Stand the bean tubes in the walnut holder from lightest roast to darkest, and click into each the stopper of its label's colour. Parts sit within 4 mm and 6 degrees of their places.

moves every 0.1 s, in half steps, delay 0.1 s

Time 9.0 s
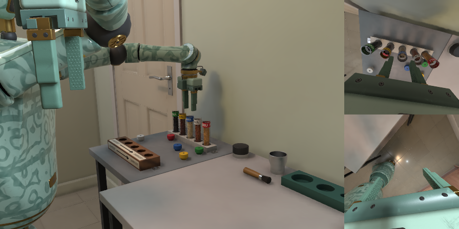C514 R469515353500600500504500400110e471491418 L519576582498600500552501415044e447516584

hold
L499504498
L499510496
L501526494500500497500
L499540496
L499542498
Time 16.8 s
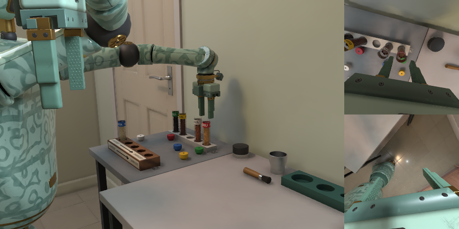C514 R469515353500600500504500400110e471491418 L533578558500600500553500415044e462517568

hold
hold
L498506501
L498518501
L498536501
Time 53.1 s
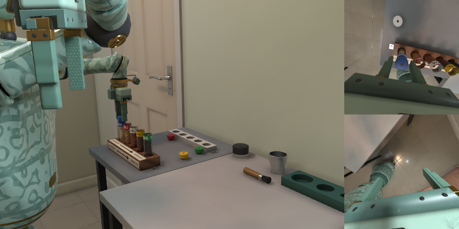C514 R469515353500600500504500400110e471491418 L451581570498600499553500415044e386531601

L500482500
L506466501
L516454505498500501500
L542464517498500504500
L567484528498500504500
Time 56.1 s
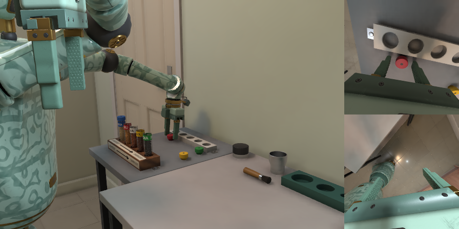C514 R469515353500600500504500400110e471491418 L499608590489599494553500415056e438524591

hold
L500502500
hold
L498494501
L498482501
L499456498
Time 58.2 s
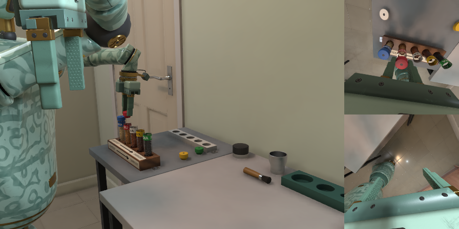C514 R469515353500600500504500400110e471491418 L458574559489599494553501415031e404521602

L497508500
L499504498
hold
hold
hold
L499502498
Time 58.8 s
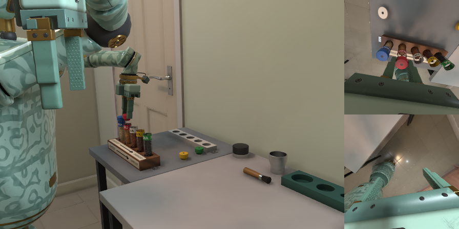C514 R469515353500600500504500400110e471491418 L458576559489599493553500415031e403521602

L499508498
L499518498
L500528500
L500530500
L498526501
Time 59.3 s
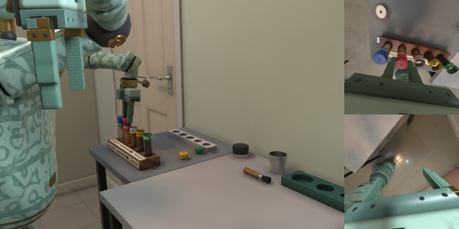C514 R469515353500600500504500400110e471491418 L458580558489599494553500415031e404522602

L497528500
L498528501
L498524501
L497518500
L497506500
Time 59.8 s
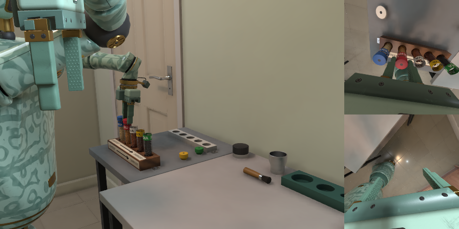C514 R469515353501600500504500400110e471491418 L458580558489599494552501415031e404521602

L499494498
L499486498
L499484498
hold
hold
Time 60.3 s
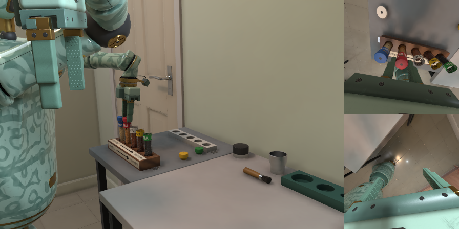C514 R469515353500600500504500400110e471491418 L457578558489599494553501415031e404522602

hold
L499504498
L499510498
L500512500
L500508500500500500513
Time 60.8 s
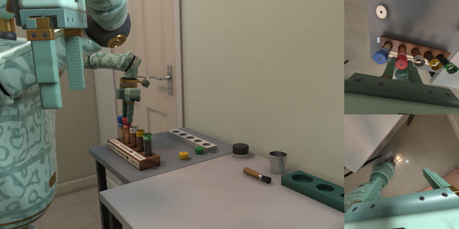C514 R469515353500600500504500400110e471491418 L457580558489599494553501415031e404522602

hold
L497498500
L497490500
L498482501
L503466508
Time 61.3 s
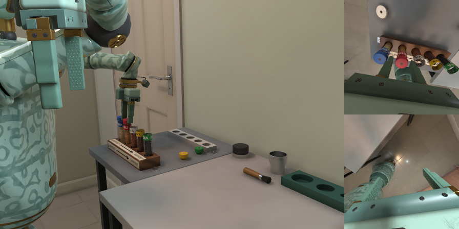C514 R469515353500600500504500400110e471491418 L457579558489599494553501415044e403522602

L505452521500502500500
L513462548500508500500
L519480577500512500500
L525498596500512500500
L526512600500514500512
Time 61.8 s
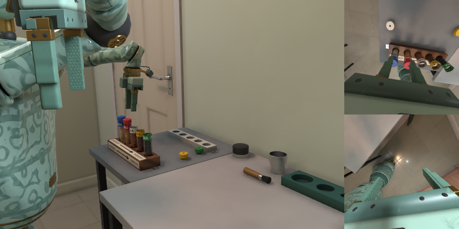C514 R469515353500600500504500400110e471491418 L461571571489599494547500412044e401522603

L523538590500516500500
L519564573502518499500
L513586548503518500500
L505596524502516499500
L501584509502512499500
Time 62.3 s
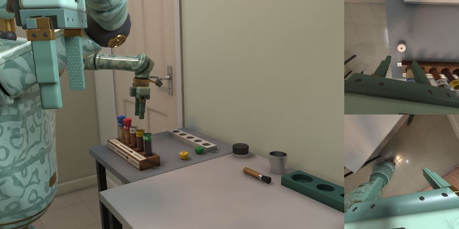C514 R469515353500600500504500400110e471491418 L466587590487599495533499406056e402523603

L498566501502506499500
L499540498
L499518498
L500508500
hold
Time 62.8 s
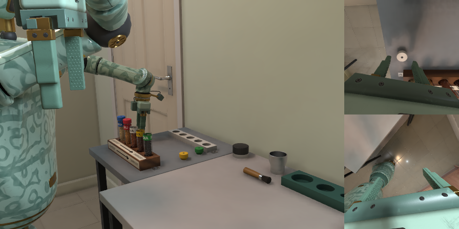C514 R469515353500600500504500400110e471491418 L466599591488599496529500404056e404524602

hold
hold
L500508500
L500518500
L497530500500502500500
L497538500
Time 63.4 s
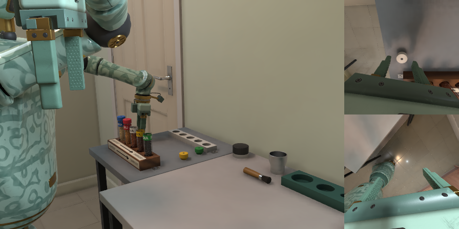C514 R469515353500600500504500400110e471491418 L467602591488599496530500404056e405524602

L499530498
L500516500500500497465
L500506500
L499502498500500500500
hold
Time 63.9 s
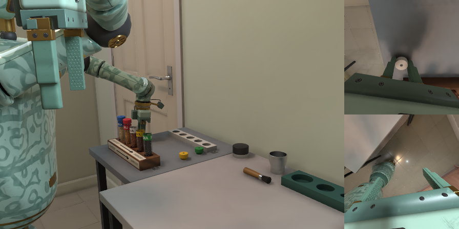C514 R469515353500600500504500400110e471491418 L466608591489599496529499404031e407524602

hold
L498494501
L498484501
L499462498
L498438494
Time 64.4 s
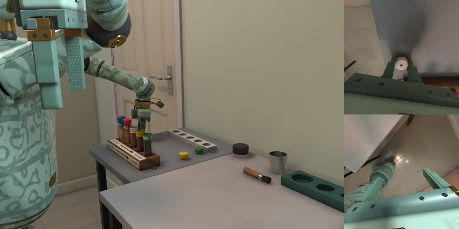C514 R469515353500600500504500400110e471491418 L466607591489599496529499404031e406524602

L499420478500496500500
L499412461500492500500
L498418442500488503500
L495424429500486503500
L497430421498486501500
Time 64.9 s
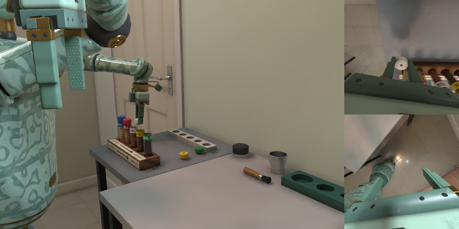C514 R469515353500600500504500400110e471491418 L466586583489599496534500406031e402523603

L496434416498484501500
L496444409498484501500
L496456406498484501500
L496478409498486501500e546474491
Re500502500 L497500418498488501500e545476490
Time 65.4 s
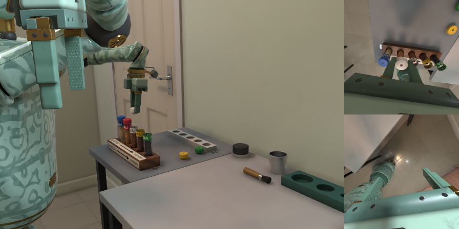C514 R469515353500600500504500400110e471491418 L465570557489599494548500412031e412517601

L497520445
L499532471498496501500
L499526488
L498514497
L499506498
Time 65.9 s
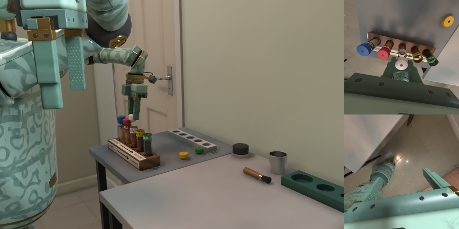C514 R469515353500600500504500400110e471491418 L465575547489599493553500415031e418516600

L500504500
hold
hold
hold
L500502500
L500508500
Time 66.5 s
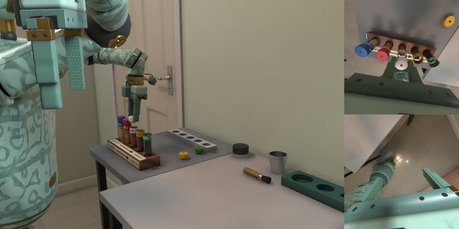C514 R469515353500600500504500400110e471491418 L465576547489599493553500415031e417517600

L500520500
L498530501
L498534501
L500530500
L497528500
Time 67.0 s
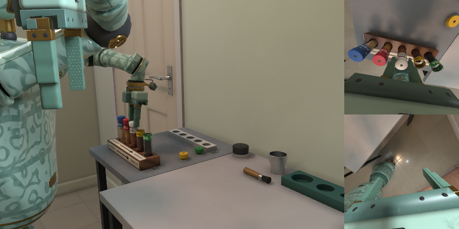C514 R469515353501600500504500400110e471491418 L465581547489599493553500415031e418518600

L498530501500500500500
L498526501
L498520501
L498508501
L498496501
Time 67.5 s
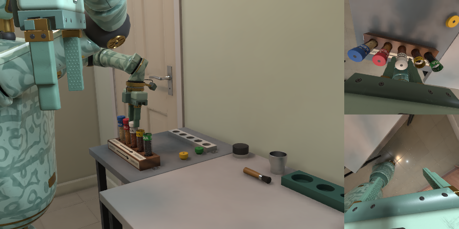C514 R469515353501600500504500400110e471492418 L465581547489599494552500415031e418518600

L500488500
L499486498
hold
hold
L500498500
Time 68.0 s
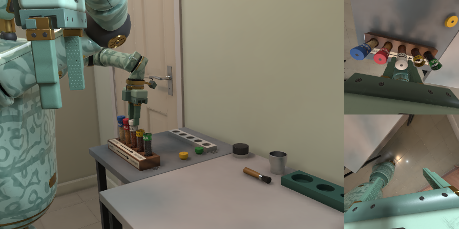C514 R469515353500600500504500400110e471491418 L465579547489599494553500415031e418518600

hold
hold
L498504501
L498510501
L499512498
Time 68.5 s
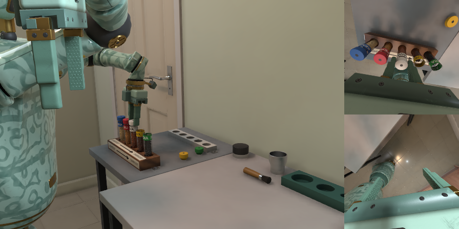C514 R469515353500600500504500400110e471491418 L465580547489599494553500415031e418518600

L499508498500500500513
hold
L500498500
L500492500
L500484500
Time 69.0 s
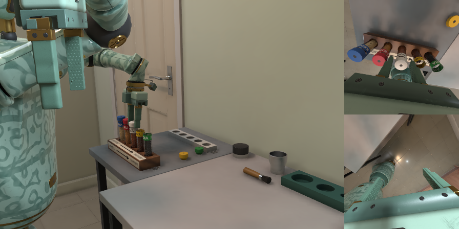C514 R469515353500600500504500400110e471491418 L465581547489599494553500415044e418518600

L504468499
L512456496
L536462488500500497500
L561478482502500496500
L580500477504500495500e570476471
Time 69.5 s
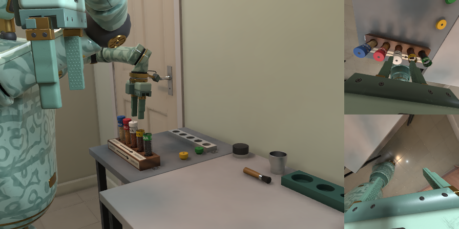C514 R469515353501600500504500400110e471491418 L471572546491599494553500415044e421515599

L589520472504500495512
L592534473504500495500
L588542475502500493500
L584548476502500493500
L580552477502500493500
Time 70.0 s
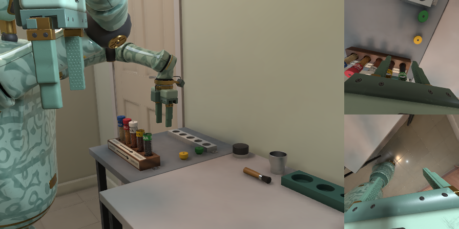C514 R469515353501600500504500400110e471491418 L497581538495600497553501415056e446514585

L572562480502500493500
L558568485502500493500
L533562491
L512548496
L503530500
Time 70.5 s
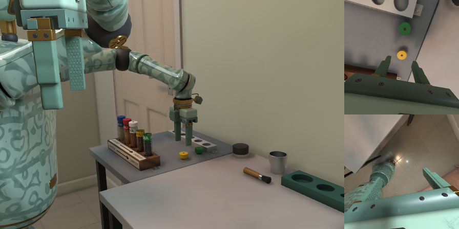C514 R469515353500600500504500400110e471491418 L510596534498600499553500415056e455521577

L500516500
hold
L498504501
hold
hold
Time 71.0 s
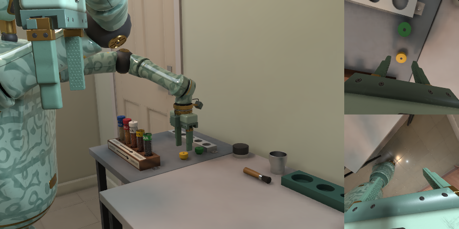C514 R469515353500600500504500400110e471491418 L510600534498600499553500415056e456524577

hold
L499506498
L500514500
L498528501
L498538501
L498530501
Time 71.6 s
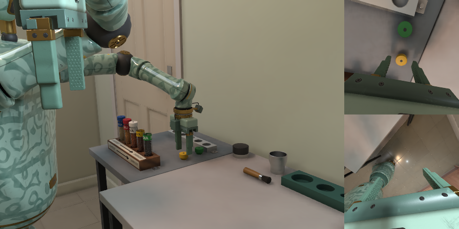C514 R469515353500600500504500400110e471491418 L510605534498600499553500415056e456526576

L498514501499500498465
L498506501
hold
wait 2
L499496498
L499486498
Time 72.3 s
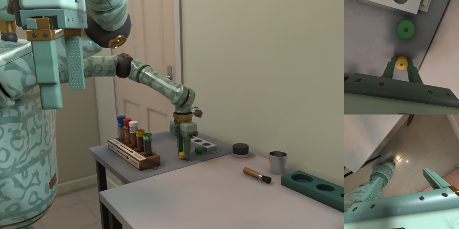C514 R469515353500600500504500400110e471492418 L510608535499600499553499415031e456528576

L498464501
L496442501
L483424500
L468414501
L454414501
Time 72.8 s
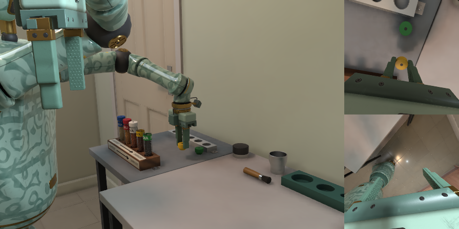C514 R469515353500600500504500400110e471491418 L507594535499600499553499415031e452520580

L440418502
L430424502
L425432503
L420444502
L415458503
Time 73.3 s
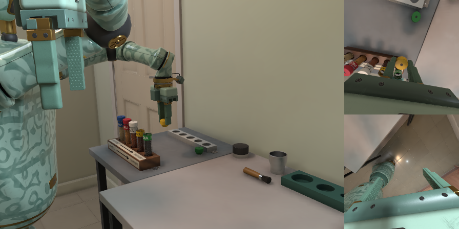C514 R469515353500600500504500400110e471491418 L490573535500600499553499415031e439510589

L418482503e453490527
L427506501
L451524501
L476532500
L493524500
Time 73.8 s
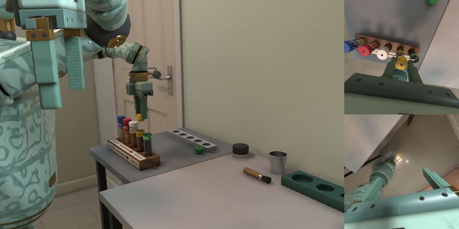C514 R469515353500600500504500400110e471491418 L473572536499600499552499415031e430511594

L497512500
L497506500
hold
hold
L500500500
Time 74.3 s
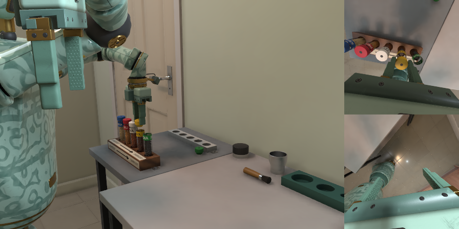C514 R469515353500600500504500400110e471491418 L472576536499600499553500415031e430512595

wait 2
L501502502
L502506503
L500518503
L498528501
L500530500
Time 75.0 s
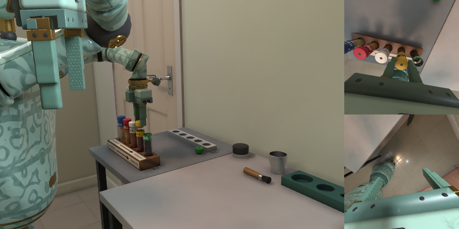C514 R469515353500600500504500400110e471491418 L472578536499600499553500415031e430513595

L499528498
L498528501
hold
L500524503
L500518503
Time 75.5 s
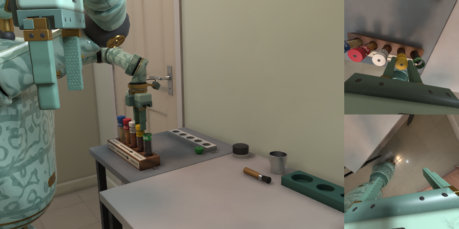C514 R469515353501600500504500400110e471492418 L472581536499600498552499415031e430515595

L500506503
L500492503
L498486501
L498486501
L498492501
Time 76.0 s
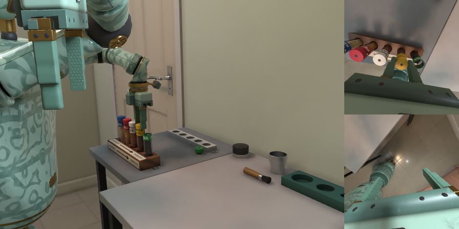C514 R469515353500600500504500400110e471491418 L472579536498600498553499415031e430514595

hold
hold
hold
L498504501
L498510501
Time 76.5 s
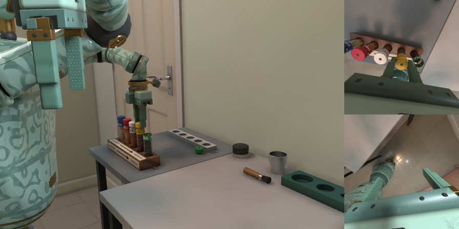C514 R469515353500600500504500400110e471491418 L472579536499600498553499415031e430514595

L500510500
L500508500503500500513
hold
L498496501
L497490500
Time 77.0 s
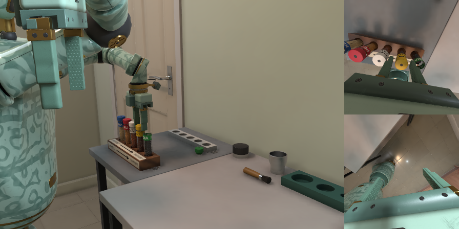C514 R469515353500600500504500400110e471491418 L472581536499600499553500415044e431515595

L500482500
L508466501
L520452503
L546462509
L574484513
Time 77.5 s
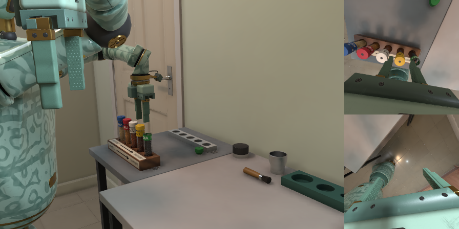C514 R469515353500600500504500400110e471491418 L476572537499600499552500415044e431512594

L592508517
L597526518500500500512
L597536521
L596542519
L596546519
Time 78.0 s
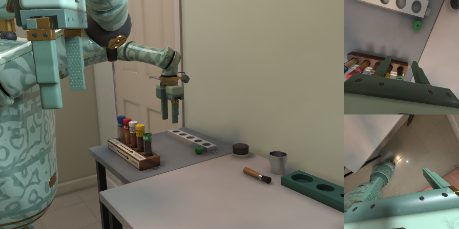C514 R469515353500600500504500400110e471491418 L501577542498600499553500415056e443513587

L595548518
L586556516502500499500
L572566514e547536449
L544566510
L521554505
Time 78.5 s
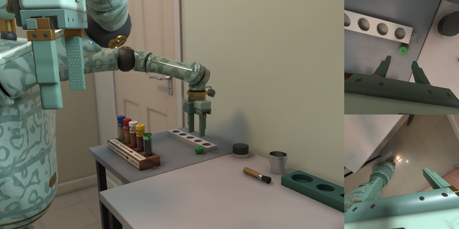C514 R469515353500600500504500400110e471491418 L524593546497600499553501415056e458521573

L507536502
L500518500
L498508501
hold
hold
